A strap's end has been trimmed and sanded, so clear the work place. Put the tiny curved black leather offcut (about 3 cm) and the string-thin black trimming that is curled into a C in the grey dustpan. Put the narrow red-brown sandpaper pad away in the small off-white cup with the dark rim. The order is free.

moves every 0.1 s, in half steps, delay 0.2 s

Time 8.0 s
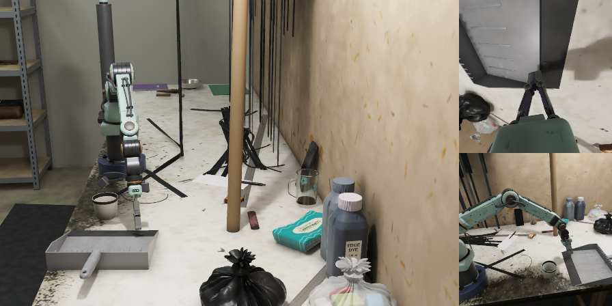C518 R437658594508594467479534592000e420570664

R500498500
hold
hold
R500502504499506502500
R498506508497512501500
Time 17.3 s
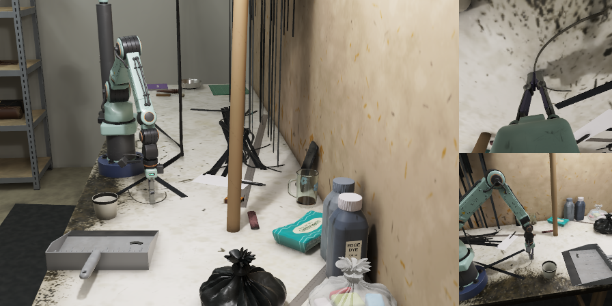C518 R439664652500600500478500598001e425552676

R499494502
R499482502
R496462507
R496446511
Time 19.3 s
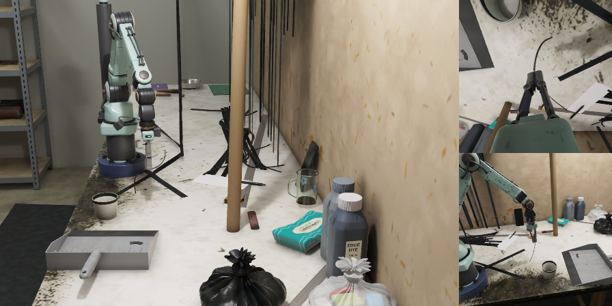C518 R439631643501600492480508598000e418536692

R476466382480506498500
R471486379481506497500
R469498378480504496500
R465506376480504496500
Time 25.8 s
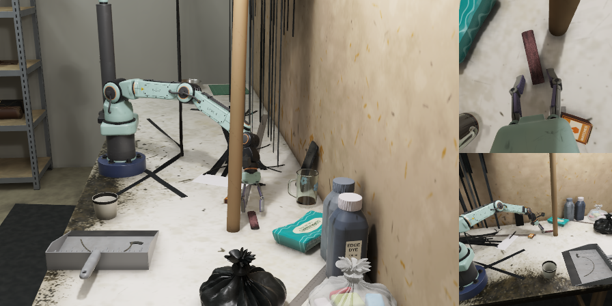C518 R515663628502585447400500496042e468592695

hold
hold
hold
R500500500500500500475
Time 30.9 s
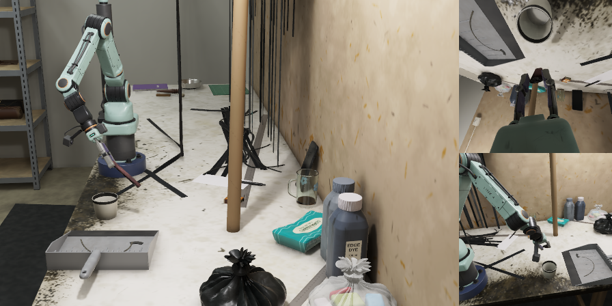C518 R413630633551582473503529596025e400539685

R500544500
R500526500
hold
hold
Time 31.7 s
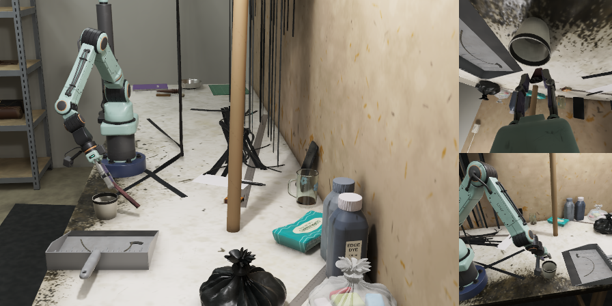C518 R412644633551582473504529596025e399547676

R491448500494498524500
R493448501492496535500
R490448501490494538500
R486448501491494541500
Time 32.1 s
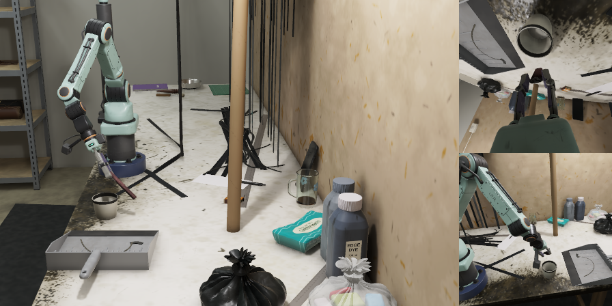C518 R411635633543585471500532595025e401541683

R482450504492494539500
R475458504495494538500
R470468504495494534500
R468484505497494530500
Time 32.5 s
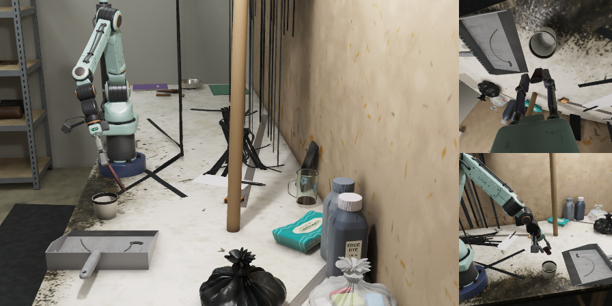C518 R408625633523592468489535593025e408533694

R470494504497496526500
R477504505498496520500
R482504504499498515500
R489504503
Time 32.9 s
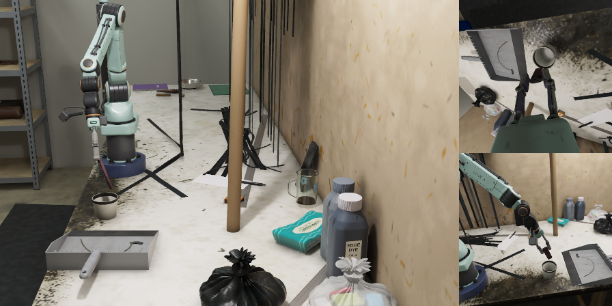C518 R403622634507594466479534592025e410530700

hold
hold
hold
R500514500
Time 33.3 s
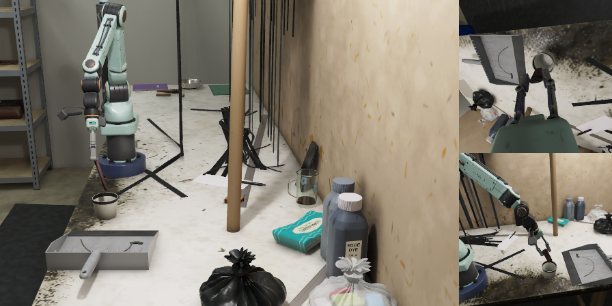C518 R401623635502594466477534591025e411530700

R500528500
R500546500
R500554500
R500556500
R498552499
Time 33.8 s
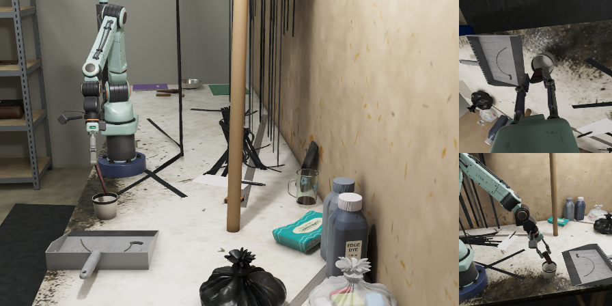C518 R401627634502594466477534591025e411532697

R498544499
R499536502
R499526502
R500516500
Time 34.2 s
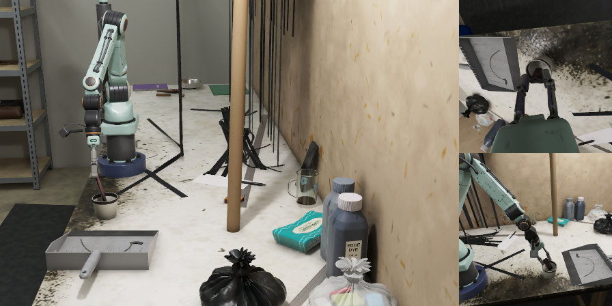C518 R401637634502594466477534591025e413536690

R500508500
hold
hold
hold
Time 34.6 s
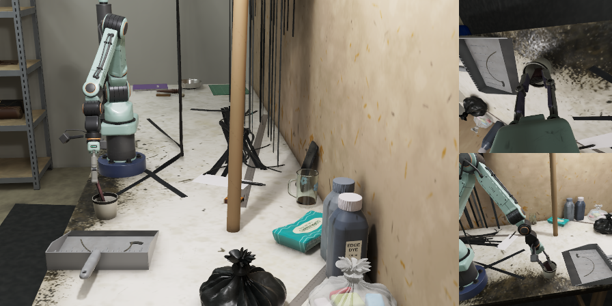C518 R401640634502594466477534591025e413538688

R500500500500500500530
hold
hold
hold
hold
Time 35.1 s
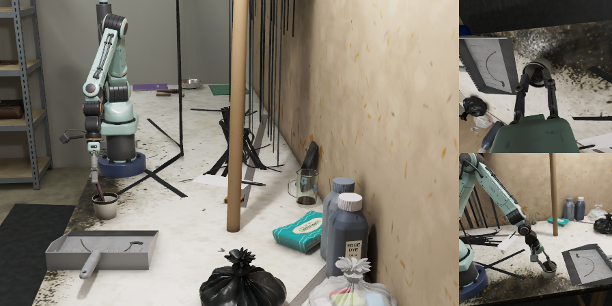C518 R401641635502594466477534591030e413538687

hold
R499492502
R500480504
R500460512
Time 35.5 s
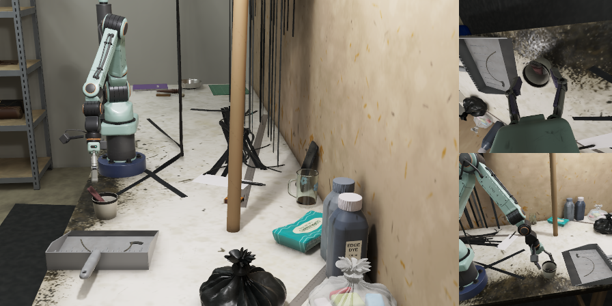C518 R401641634502594466477534591055e413538687

R500438516
R498416520
R497400521
R497400521
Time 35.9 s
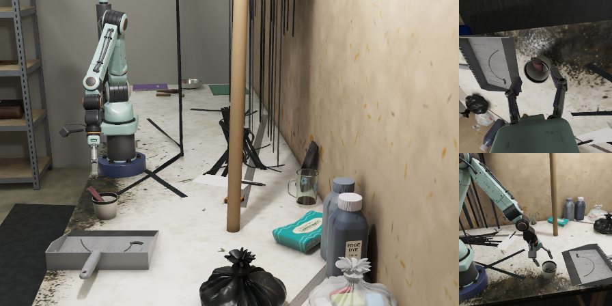C518 R401634636502594466477534591055e412534693

R499410518
R499426513
R500444509
R501464507
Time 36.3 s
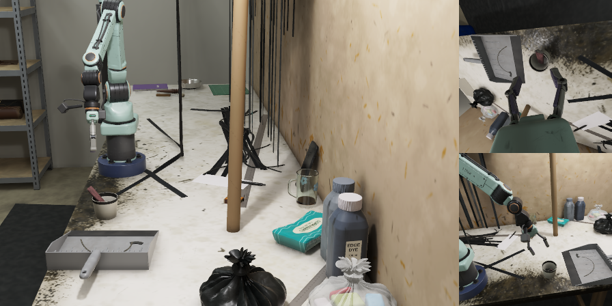C518 R400617640502594466477534591055e408527709

hold
R500494500
hold
hold
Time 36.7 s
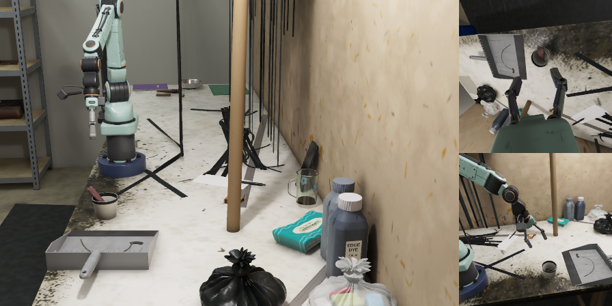C518 R400609641502594466477534591055e406525715

hold
hold
hold
hold
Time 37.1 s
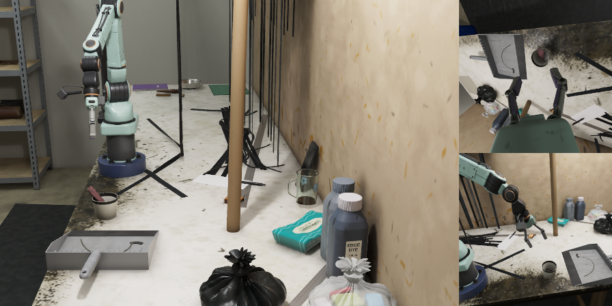C518 R400609641502594466477534591055e406525715

hold
hold
hold
hold
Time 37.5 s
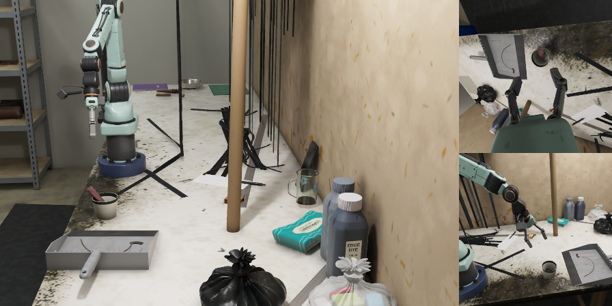C518 R400609641502594466477534591055e406525715

done
